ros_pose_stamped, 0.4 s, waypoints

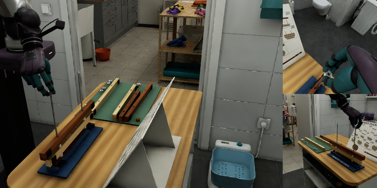R 499 -441 297, 26 9 -96, 34 -94 1, 7, tips 15 35 124, 24 55 125, 6 60 124, -10 43 56, -22 42 51. Base. Camera 1011 -1160 689, -26 86 -44, 96 28 0
pose: {position: {x: 0.4990, y: -0.4406, z: 0.2968}, orientation: {x: -0.976, y: -0.172, z: -0.135, w: 0.020}}
gripper: {position: 0.0073}
thumb: {thumb_x: 0.0152, thumb_y: 0.0350, thumb_z: 0.1235}
index: {index_x: 0.0242, index_y: 0.0548, index_z: 0.1249}
middle: {middle_x: 0.0056, middle_y: 0.0598, middle_z: 0.1243}
ring: {ring_x: -0.0104, ring_y: 0.0432, ring_z: 0.0556}
little: {little_x: -0.0220, little_y: 0.0422, little_z: 0.0510}
base: {forward: 0.0000, left: 0.0000, turn_left: 0.000}

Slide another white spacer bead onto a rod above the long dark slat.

pose: {position: {x: 0.4982, y: -0.4409, z: 0.2016}, orientation: {x: -0.976, y: -0.171, z: -0.134, w: 0.020}}
gripper: {position: 0.0000}
thumb: {thumb_x: 0.0161, thumb_y: 0.0464, thumb_z: 0.1196}
index: {index_x: 0.0230, index_y: 0.0507, index_z: 0.1235}
middle: {middle_x: 0.0055, middle_y: 0.0505, middle_z: 0.1200}
ring: {ring_x: -0.0102, ring_y: 0.0427, ring_z: 0.0557}
little: {little_x: -0.0216, little_y: 0.0421, little_z: 0.0509}
base: {forward: 0.0000, left: 0.0001, turn_left: 0.000}
